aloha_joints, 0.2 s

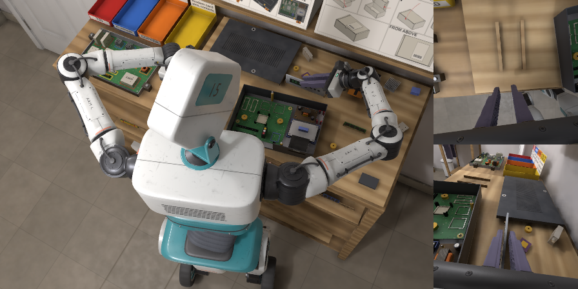R joints 75 57 -94 67 -31 56 -90, 580 -254 57, 26 78 -57, 95 -31 0, 15. L joints 112 40 -114 111 -77 76 51, 421 169 107, -1 0 -100, -25 -97 0, 26. Torso joints 378. Base. Camera -377 -226 1448, 42 17 -89, 17 -98 -10
[1.946, 0.701, -1.986, 1.933, -1.352, 1.322, 0.889, 0.20, 1.310, 0.987, -1.647, 1.168, -0.546, 0.975, -1.569, 0.12, 0.378, 0.000, 0.000, 0.000]

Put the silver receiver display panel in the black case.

[1.946, 0.701, -1.986, 1.934, -1.352, 1.322, 0.889, 0.20, 1.311, 0.987, -1.647, 1.168, -0.546, 0.975, -1.569, 0.00, 0.378, 0.000, 0.000, 0.000]
